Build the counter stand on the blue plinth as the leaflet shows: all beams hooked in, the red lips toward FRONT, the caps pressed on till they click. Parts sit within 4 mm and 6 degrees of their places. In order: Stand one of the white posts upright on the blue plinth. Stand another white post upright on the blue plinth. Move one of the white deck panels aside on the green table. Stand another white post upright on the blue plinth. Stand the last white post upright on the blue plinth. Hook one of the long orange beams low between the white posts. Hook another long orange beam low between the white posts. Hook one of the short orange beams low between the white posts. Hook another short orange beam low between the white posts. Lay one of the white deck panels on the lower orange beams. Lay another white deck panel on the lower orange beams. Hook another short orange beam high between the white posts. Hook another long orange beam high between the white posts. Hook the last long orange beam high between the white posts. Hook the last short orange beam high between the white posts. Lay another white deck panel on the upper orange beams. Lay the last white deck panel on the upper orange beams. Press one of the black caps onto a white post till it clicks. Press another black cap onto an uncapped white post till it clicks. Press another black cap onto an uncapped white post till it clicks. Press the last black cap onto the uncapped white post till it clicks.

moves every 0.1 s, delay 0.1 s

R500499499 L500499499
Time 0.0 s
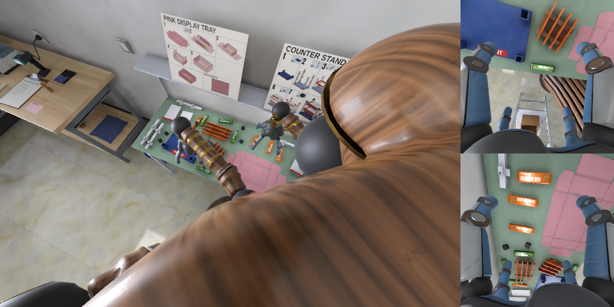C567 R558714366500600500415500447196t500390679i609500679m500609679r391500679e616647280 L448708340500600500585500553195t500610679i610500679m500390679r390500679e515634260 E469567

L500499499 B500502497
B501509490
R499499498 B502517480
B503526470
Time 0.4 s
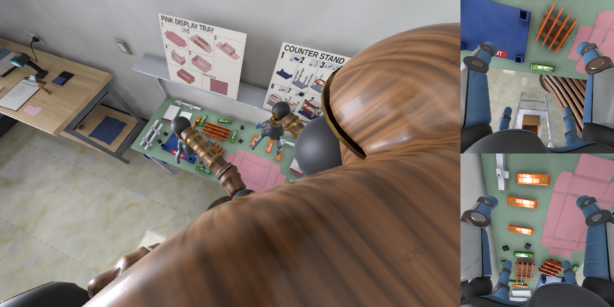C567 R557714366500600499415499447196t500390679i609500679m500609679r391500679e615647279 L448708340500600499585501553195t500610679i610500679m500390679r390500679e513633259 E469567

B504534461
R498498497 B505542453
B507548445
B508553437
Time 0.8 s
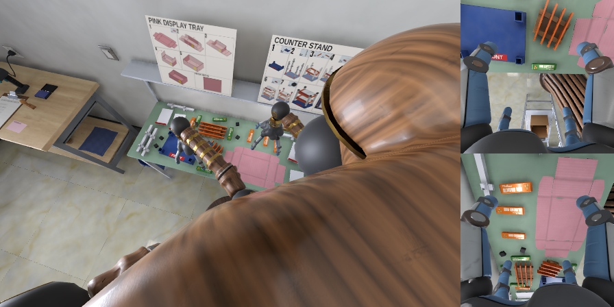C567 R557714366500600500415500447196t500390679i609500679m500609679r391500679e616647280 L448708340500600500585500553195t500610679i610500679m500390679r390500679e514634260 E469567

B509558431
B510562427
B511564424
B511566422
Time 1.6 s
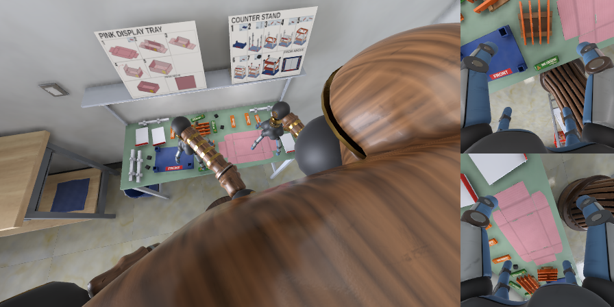C566 R558714367500600500415500447196t500390679i609500679m500609679r391500679e616647281 L448708341500600500585500553195t500610679i610500679m500390679r390500679e515633261 E469567

B509559431
B508554437
B507548443
B506542450
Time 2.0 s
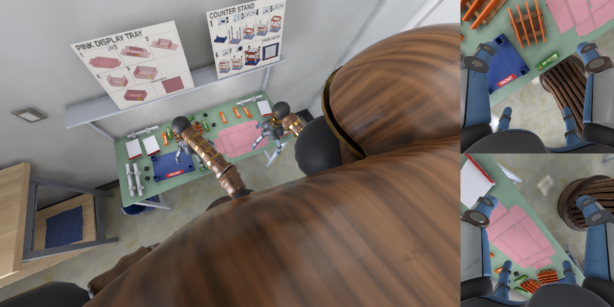C566 R559714367500600500415500447196t500390679i609500679m500609679r391500679e617647281 L449708341500600500585500553195t500610679i610500679m500390679r390500679e516633261 E469567

B504535459
B503527468
B502519478
B501510488
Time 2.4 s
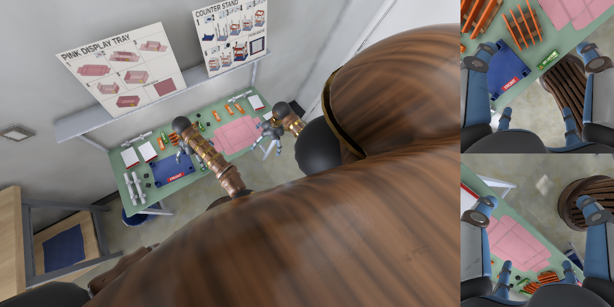C566 R559714367500600500415500447196t500390679i609500679m500609679r391500679e617647281 L449708341500600500585500553195t500610679i610500679m500390679r390500679e516633261 E469567

hold
hold
hold
hold
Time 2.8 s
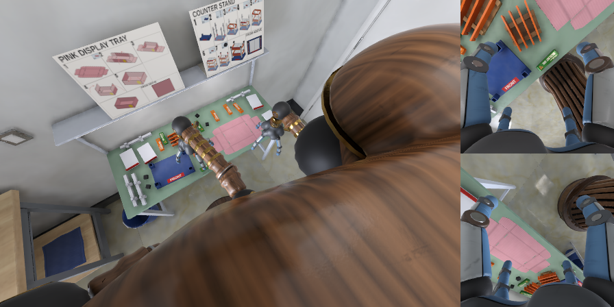C567 R558714366500600500415500447196t500390679i609500679m500609679r391500679e616647280 L449708340500600500585500553195t500610679i610500679m500390679r390500679e515633260 E469567

hold
hold
hold
hold
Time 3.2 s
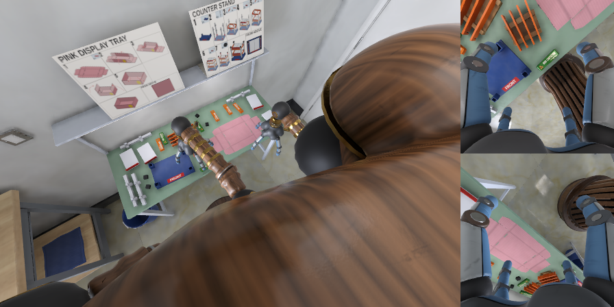C567 R558714366500600500415500447196t500390679i609500679m500609679r391500679e617647280 L449708340500600500585500553195t500610679i610500679m500390679r390500679e515633260 E469567

hold
R478503516503502496500t500505500i495500500m500495500r505500500 L473503491499503500500t500495500i495500500m500505500r505500500
R456506533505503493500t500510500i490500500m500490500r510500500 L445507483499505501500t500489500i489500500m500511500r511500500
R446508540507504493500t500511500i489500500m500489500r511500500 L433510481499505500500t500488500i488500500m500512500r512500500
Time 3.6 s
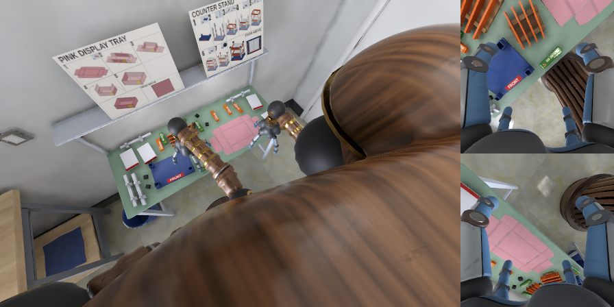C567 R548715374505600503414506449189t500396679i604500679m500604679r396500679e607652290 L436709337499600499587502550188t500604679i604500679m500396679r396500679e508637263 E469567

R448508541508504494500t500509500i489500500m500489500r511500500 L435509482499505500500t500491500i489500500m500511500r511500500
R455507544511505498500t500506500i489500500m500489500r511500500 L437508481499505501500t500494500i489500500m500511500r511500500
R461507547515506503500t500505500i489500500m500489500r511500500 L439506480499505501500t500495500i489500500m500511500r511500500
R471506552518508508500t500506500i489500500m500489500r511500500 L439503479500505501500t500495500i489500500m500511500r511500500
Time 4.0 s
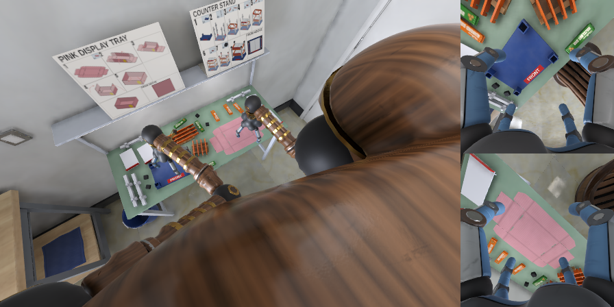C567 R530719394508598516411515458164t500406679i590500679m500590679r410500679e591660302 L410713328499600497591503542163t500593679i589500679m500411679r411500679e494645267 E469567

R479505557520509513500t500507500i489500500m500489500r511500500 L438502480501504500500t500493500i489500500m500511500r511500500
R485504560523510516500t500508500i489500500m500489500r511500500 L436499481503503499500t500492500i489500500m500511500r511500500
R488503560525512517500t500508500i489500500m500489500r511500500 L435495482504502499500t500491500i489500500m500511500r512500500
R492501555527513516500t500509500i489500500m500489500r511500500 L438489483505500499500t500491500i488500500m500512500r512500500
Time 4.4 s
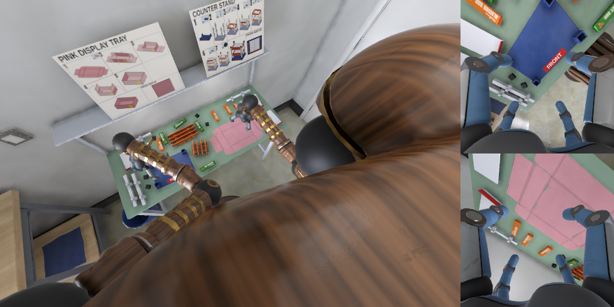C567 R522722421493589544403504476141t500416679i576500679m500576679r424500679e581664301 L382713320500600500593500537140t500584679i576500679m500424679r424500679e474650274 E469567

R497499549529514515500t500509500i489500500m500489500r511500500 L442484484506499498500t500491500i488500500m500512500r512500500
R506494543530514514500t500509500i488500500m500488500r512500500 L444479485506498500500t500491500i488500500m500512500r512500500
R516488538530515513500t500509500i488500500m500488500r512500500 L444475487506497502500t500491500i488500500m500512500r512500500
R528479534529515511500t500509500i488500500m500488500r512500500 L445471488506497505500t500490500i488500500m500512500r512500500
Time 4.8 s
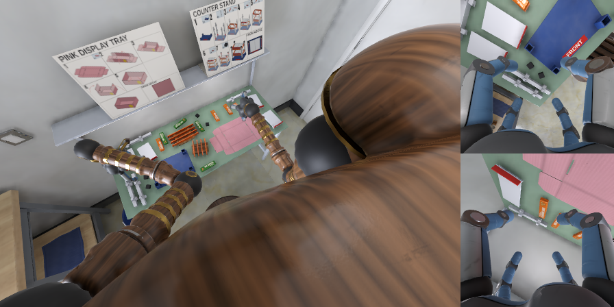C567 R524719442490562578401489496116t500427679i563500679m500563679r437500679e571669291 L357704315501600508592496540114t500572679i562500679m500438679r439500679e456649282 E469567

R537470530527514510500t500511500i487500500m500487500r513500500 L445468488505498510500t500488500i488500500m500512500r512500500
R542462524525512509500t500512500i487500500m500487500r513500500 L447464488502500515500t500488500i487500500m500513500r513500500e480496506
R544457518522509507500t500512500i487500500m500487500r513500500 L450461488500501520500t500488500i487500500m500513500r513500500e488500500
R546455513519508505500t500513500i487500500m500487500r513500500 L452460488500502523500t500487500i487500500m500513500r513500500e493505494
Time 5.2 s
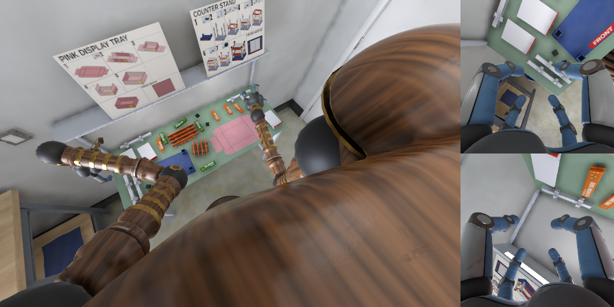C567 R542703455498531595403475506086t500442679i547500679m500547679r453500679e563671285 L333689309482598511591512540084t500557679i547500679m500453679r454500679e445647285 E469567

R548456507517507504500t500513499i487500499m500487499r513500499 L453459487499502524500t500487500i487500500m500513500r513500500
R549456503515507504500t500513499i494500499m500494499r506500499 L453458486499502525500t500487500i494500500m500506500r506500500
R551456501514507503500t500513500i494500500m500494500r506500500 L454458486499502525500t500487499i494500499m500506499r506500499
R551457500514508502500t500511500i496500500m500496500r504500500 L454457485498502525500t500494499i497500499m500503499r502500499
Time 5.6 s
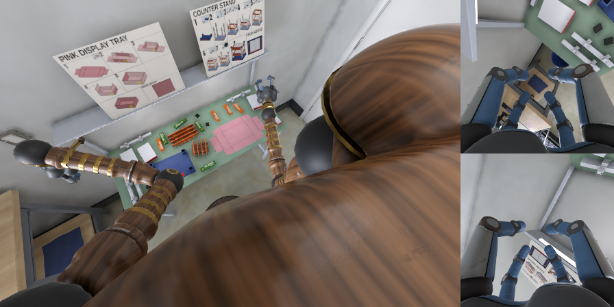C567 R563684458507510599406468510059t500458679i536500679m500537679r463500679e560671283 L311670303450586510582543536057t500540679i536500679m500464679r464500679e441650281 E469567

R551458499513509503500t500500499i497500499m500497499r503500499 L455457485498503526500t500497498i491500497m500509497r509500497
R544460500513508503500t500504498i490500497m500490497r510500497 L460460485498503525500t500498500i498500500m500502500r502500500e495511483
R534463502513507502500t500502500i499500500m500499500r501500500 L467464487499502522500t500497501r500500501
R527463505512507502500t500506499i495500498m500495498r505500498 L470467488499502520500
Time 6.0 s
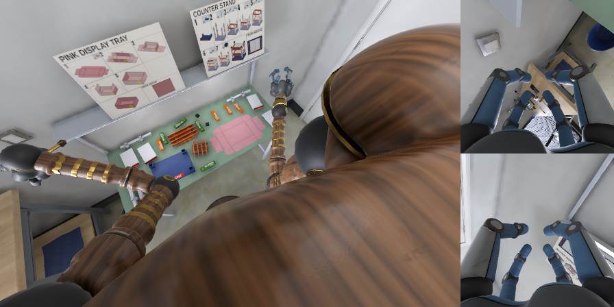C567 R582666458518492598409462513046t500464678i529500677m500529677r471500677e552672286 L292652297425565509565570531048t500536678i531500678m500469678r469500678e437654275 E469567

R515456511512506503500t500508498i491500496m500491496r509500496 L468464486498502523500t500501500i500500501m500500501r499500500
R501446519513505503500t500501501i503500501m500503501r497500501 L464458483498503527500t500498500i501500500m500499500r499500500
R491440524510505504500t500499501i501500501m500501501r499500501 L463454481498504530500
R484440525506506505500t500498502i508500503m500508503r492500503 L464452479497504533500t500497500
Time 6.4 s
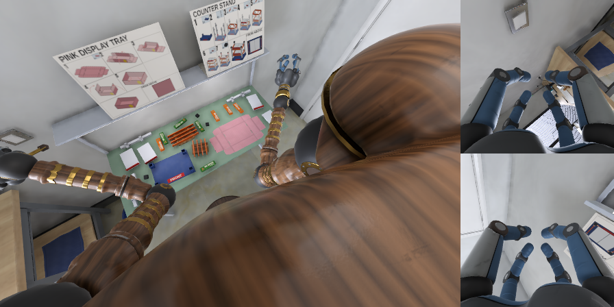C567 R584644466526477594412455513042t500468678i529500677m500529677r471500677e538670299 L276634290407535510536590525047t500534679i532500679m500468679r467500679e432659266 E469567

R485439522504505504500 L469451480497503535500
R484440519504502503500 L474451483498503536500
R491449514505499502500 L482457487498504531500e488506481
R494461509505497501500 L491464491498504522500e488503488
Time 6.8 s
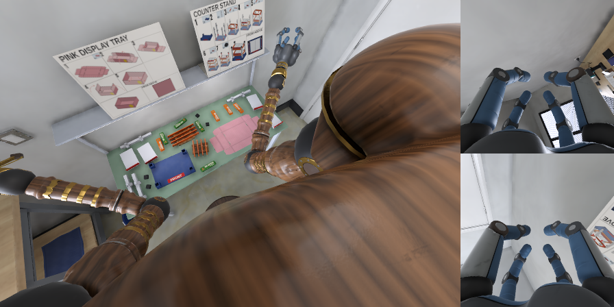C567 R579619475530472591415450513046t500467679i533500678m500533678r467500678e532665313 L264612283402490514492598519046t500533679i533500679m500467679r467500679e427663255 E469567

R497469505505496500500 L496468495498504517500e486502489
R497471503505495499500 L496470496497504515500e483502486
R498472502505496499500e513498510 L496472496497503514500e482502483
R498476500504496499500e512498508 L499475497497503511500e484502483
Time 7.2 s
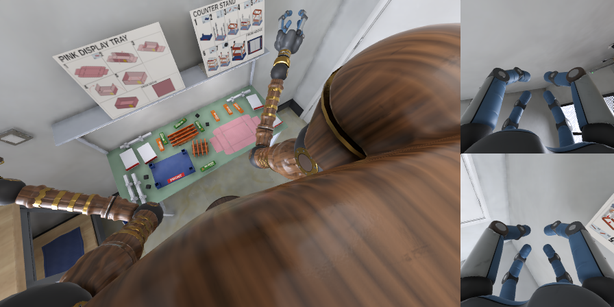C567 R577606477526466590414449505046t500467679i533500678m500533678r467500678e537665318 L261598280407469519472595515046t500533679i533500679m500467679r467500679e419664249 E469567

R497478499504495498500e516499505 L501479499497504508500e486502484
R499480498503496498500e517499504 L502479500497504507500e486501485
R499480498503496499500e517499504 L502479500497504507500e485500484
R499480498503495499500e518498505 L502479500497504507500e484500482
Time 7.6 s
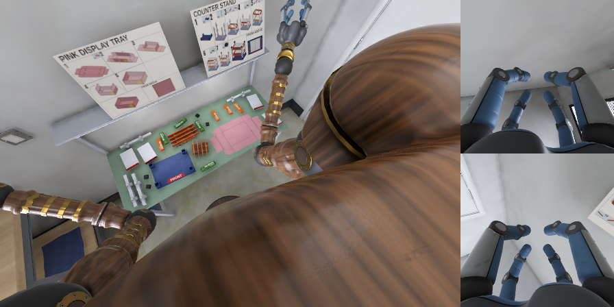C567 R576596478520461590413451497046t500467679i533500678m500533678r467500678e544664320 L261589281411461525463592512046t500533679i533500679m500467679r467500679e414664243 E469567

R497480496503495499500e520499503 L504481501497504507500e485501480
R495481494503494498500e521499501 L507482502496504506500e487501478
R494482494502494498500e521499500 L508482502496504506500
R493480494502493498500e522498501 L508482502496505506500
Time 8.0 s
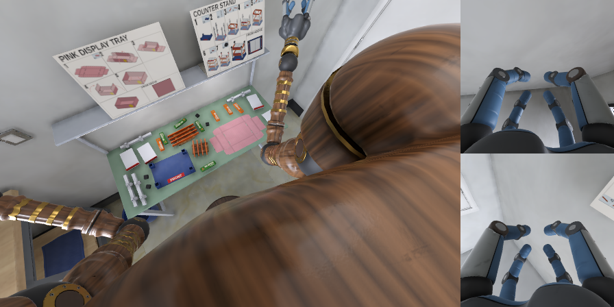C567 R574588476512457590413453489046t500467679i533500678m500533678r467500678e553664320 L263580282417455532455589509046t500533679i533500679m500467679r467500679e409664234 E469567

R493481493501493498500e523498501 L509483503495505506500
R491481493500493497500e525497501 L511484505494505505500
R491480492500492497500e527496502 L512484505494506505500
R491480492499491497500e527495502 L512484505494506505500
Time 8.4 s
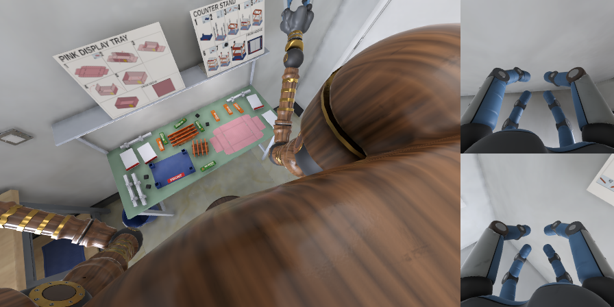C567 R570580474501456590413456479046t500467679i533500678m500533678r467500678e562663320 L268574285423452542449586506046t500533679i533500679m500467679r467500679e404664226 E469567

R490480492498491496500 L512485505492507505500
R486478489495489493500 L514484507489509505500
R482477487492486491500 L517484508487511505500
R480476485491485490500 L520483509485512506500
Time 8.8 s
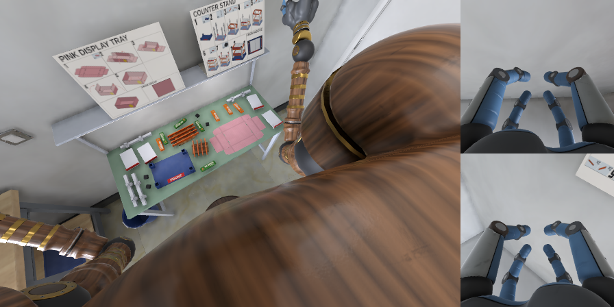C567 R563571469483463591413462468046t500467679i533500678m500533678r467500678e575660322 L274568289432454558444583499046t500533679i533500679m500467679r467500679e399662218 E469567

R476476483486485488500e545476517 L522484510481513504500e474488479
R471476481480486486500e552466526 L524486512476514500500e465481475
R471479480477488485500e551457534 L525488512474514497500e459475478
R472485481478489484500 L525491512473513496500e455470482
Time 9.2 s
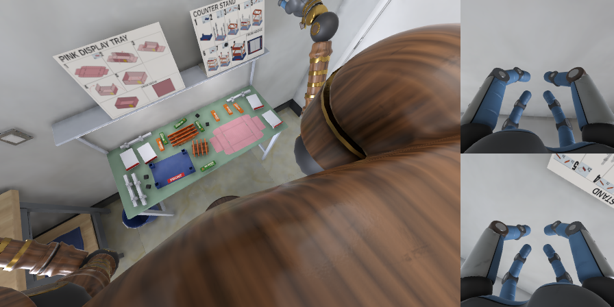C567 R550563462460493592414469460046t500467679i533500678m500533678r467500678e593647331 L285563296446476581441579484046t500533679i533500679m500467679r467500679e387656209 E469567

R473491482478490482500 L524493513472511496500e451464483
R476499480478490479500 L526497512470511496500
R481508477478489477500 L528501509468510496500
R489513472477490476500 L532504503466510496500
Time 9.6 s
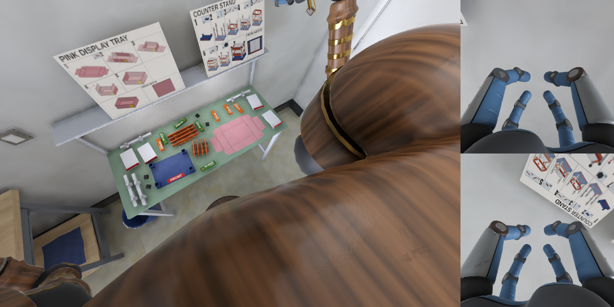C567 R539566453452534581412482455046t500467679i533500678m500533678r467500678e610625345 L297564302460517590441571460046t500533679i533500679m500467679r467500679e367640201 E469567

R496514466475492475500 L536506497464509496500
R501517461473493476500 L538510492464508497500
R503521460472495477500e513441524 L539514489464509497500e461439494
R506528460473496479500e519442513 L542521486465510496500e468438483
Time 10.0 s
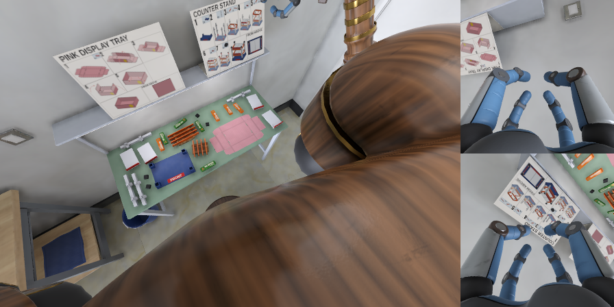C567 R539577436465575555413496451046t500467679i533500678m500533678r467500678e619601354 L313571300472563573438546437046t500533679i533500679m500467679r467500679e349616196 E469567

R509535458474497481500e529439498 L545529483468511496500e476435467
R513540457475498484500e532436489 L547535479471513496500e484434459
R514542456476498486500e527435487 L548536477473513495500e488435466
R513542458477498486500e519434490 L547537478474513495500e490440479
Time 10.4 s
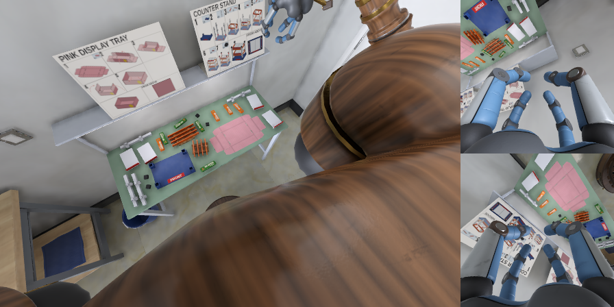C567 R545596417486596523414500448046t500467679i533500678m500533678r467500678e633575349 L334588291486590542428520434046t500533679i533500679m500467679r467500679e342589179 E469567

R512542461478498487500e509434495 L545537480475513495500e491456498
R508530473484499491500e500452499 L542537483476512494500e491477514
R502512489492500496500e498478503 L542537485477512495500e490480520
L534529488481510496500e491472516
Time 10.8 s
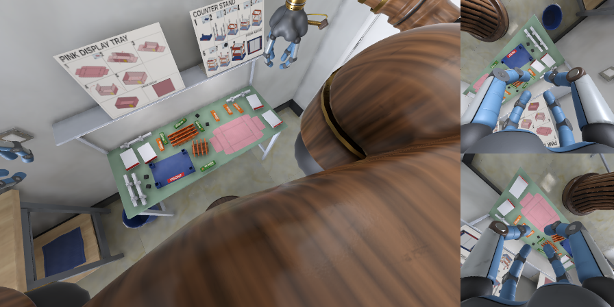C567 R549609404500600500415500447046t500467679i533500678m500533678r467500678e635555348 L354606281498600508417503444046t500533679i533500679m500467679r467500679e339575181 E469567

L518512493e495480508
L506500497498501499500
hold
hold
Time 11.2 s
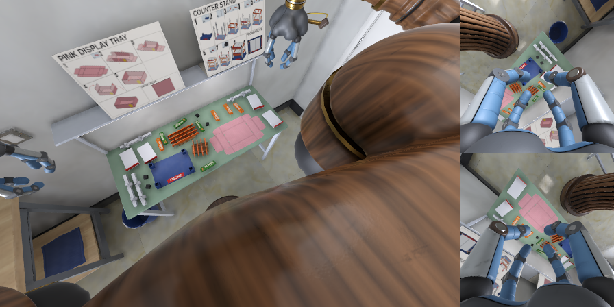C567 R549608404500600500415500447046t500467679i533500678m500533678r467500678e635555347 L358608279500600500415500447046t500533679i533500679m500467679r467500679e338570182 E469567

hold
hold
R499500500
hold
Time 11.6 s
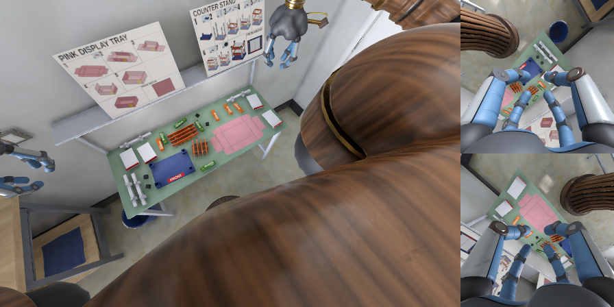C567 R549608404500600500415500447046t500467679i533500678m500533678r467500678e635555348 L358608280500600500415500447046t500533679i533500679m500467679r467500679e338570182 E469567

hold
hold
hold
hold
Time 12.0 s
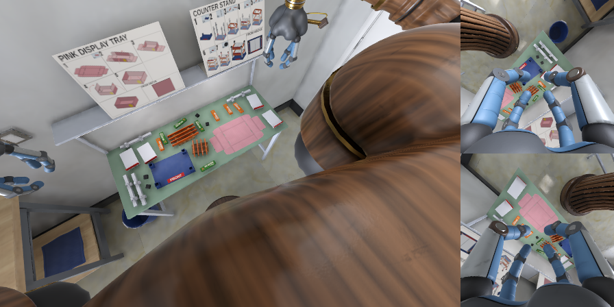C567 R549608404500600500415500447046t500467679i533500678m500533678r467500678e635555348 L358608279500600500415500447046t500533679i533500679m500467679r467500679e338570182 E469567

R500501499 L500501499
R500505499 L500505499
R500508498e498509502 L500509499e499509502
R500512498e498514501 L501512498e500513503
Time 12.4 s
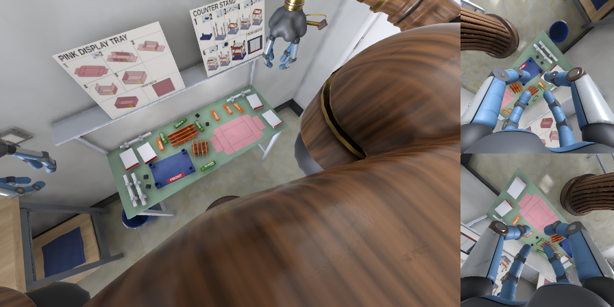C567 R549609404500600500415500447046t500467679i533500678m500533678r467500678e635555348 L358609280500600500415500447046t500533679i533500679m500467679r467500679e338570182 E469567

R501515499e498517502 L501515498e499517503
R501518499e498519502 L500519499e499519503
R500523498e499523502 L500523499e499523502
R500525499e499525502 L501525498e500525502
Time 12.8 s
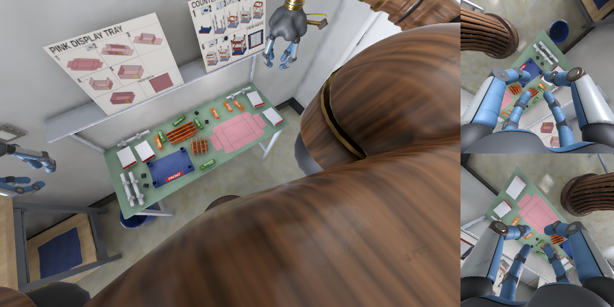C567 R549609404500600500415500447046t500467679i533500678m500533678r467500678e635555348 L358609280500600500415500447046t500533679i533500679m500467679r467500679e338570182 E469567

R500526499e499526502 L501527498e500526502
R501524498e499524502 L500525498e500524502
R501521498e499522502 L500521499e499522502
R501521499e499522502 L500521499e499522503
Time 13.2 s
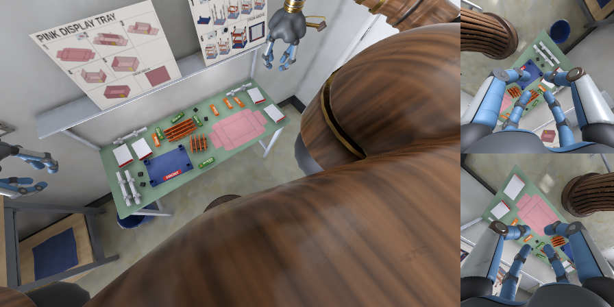C567 R549611404500600500415500447046t500467679i533500678m500533678r467500678e635556348 L358611279500600500415500447046t500533679i533500679m500467679r467500679e338571182 E469567

R500522499e498522502 L500522498e499522503
R500521499e498522502 L501521498e499522502
R500521498e498523502 L501521499e499522503
R501521498e499523502 L500522499e499522503
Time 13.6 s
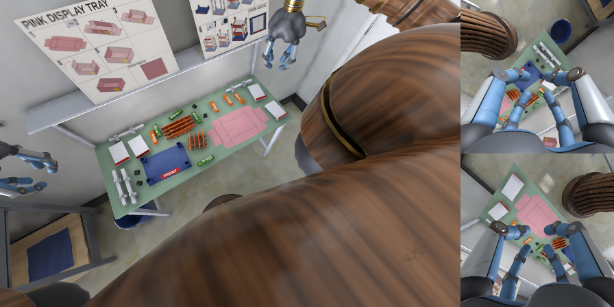C567 R549610404500600500415500447046t500467679i533500678m500533678r467500678e635556348 L358610280500600500415500447046t500533679i533500679m500467679r467500679e338571182 E469567

R501522499e499523502 L500522499e499522502
R500522499e498522502 L500522498e500523502
R500520498e498521502 L501520498e499522502
R500520498e499521502 L500520499e499521503
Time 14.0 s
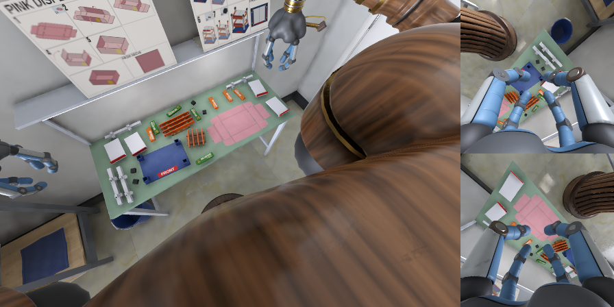C567 R549611404500600500415500447046t500467679i533500678m500533678r467500678e635556348 L358610279500600500415500447046t500533679i533500679m500467679r467500679e338571182 E469567

R501521499e499522502 L500521499e499521503
R501522499e498523502 L501522499e499522502
R500521499e498523502 L501522498e499522502
R500522499e498523502 L500523498e500524502
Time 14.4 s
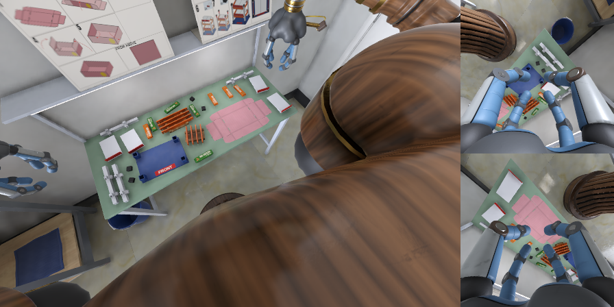C567 R549610404500600500415500447046t500467679i533500678m500533678r467500678e635556348 L358610280500600500415500447046t500533679i533500679m500467679r467500679e338571182 E469567

R500522499e499523502 L500522499e499523502
R500522498e499523502 L500522499e499522503
R500521498e499522502 L500522499e499522502
R501521499e499522502 L501522499e499522502
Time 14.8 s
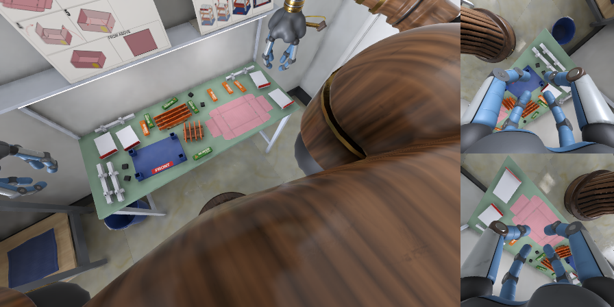C567 R548610404500600500415500447046t500467679i533500678m500533678r467500678e635556348 L358610280500600500415500447046t500533679i533500679m500467679r467500679e338571182 E469567

R501521499e499523502 L501521498e499522502
R500522499e499523502 L500522498e500523502
R500520499e499520502 L500520499e499521502
R500519499e499520502 L500519499e499520503
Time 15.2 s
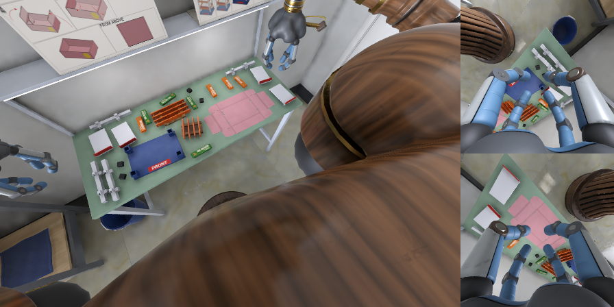C567 R548611404500600500415500447046t500467679i533500678m500533678r467500678e635556348 L358610280500600500415500447046t500533679i533500679m500467679r467500679e338571182 E469567

R500518499e499520502 L500518499e499520503
R500515499e499519502 L501516499e499518503
R501511499e499514502 L501512499e499513503
R501508498e500509502 L500508499e499509502
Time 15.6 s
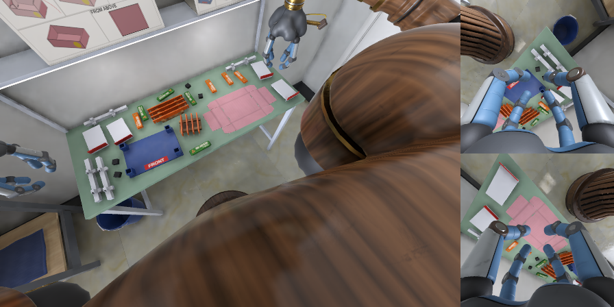C567 R549609404500600500415500447046t500467679i533500678m500533678r467500678e635555348 L358609280500600500415500447046t500533679i533500679m500467679r467500679e338570182 E469567

R500504498 L500504498
hold
R500500499
hold
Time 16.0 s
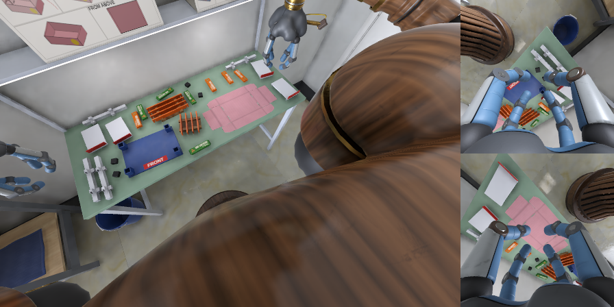C567 R548609404500600500415500447046t500467679i533500678m500533678r467500678e635555348 L358609279500600500415500447046t500533679i533500679m500467679r467500679e338571182 E469567

hold
E509494
E533478
E565456
E591438
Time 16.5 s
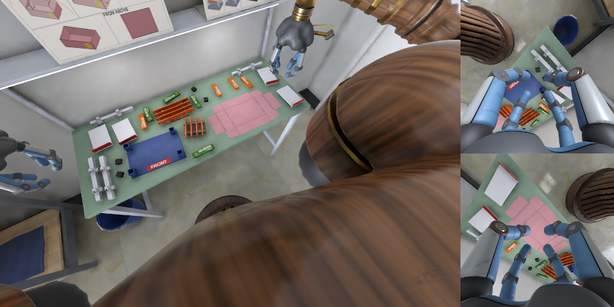C562 R568610396500600500410500457046t500467679i533500678m500533678r467500678e647557330 L364610295500600500410500457046t500533679i533500679m500467679r467500679e332572200 E476562

E601431
E589440
E559460
hold
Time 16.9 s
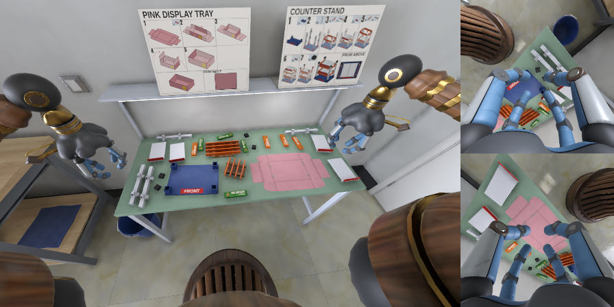C547 R624615355500600500400500495046t500467679i533500678m500533678r467500678e672561264 L397615338500600500400500495046t500533679i533500679m500467679r467500679e332576263 E498547

hold
hold
hold
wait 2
L500512504500505500500e499493500
